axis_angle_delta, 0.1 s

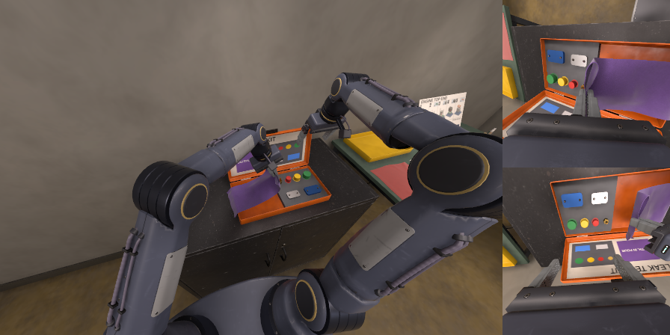R 489 -395 282, 34 0 -94, -1 100 0, 104. L 477 -248 152, 0 -42 -91, -1 91 -42, 3. Base. Camera 51 -26 651, 68 -20 -70, -28 -96 0

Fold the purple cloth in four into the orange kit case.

right position: 0.0 0.0 0.0; rotation: -0.98 0.06 0.19 0.1
left position: 0.0 -1.8 -0.7; rotation: -0.79 -0.55 0.27 0.2; gripper: 0.3
base: 0.0 0.0 0.0
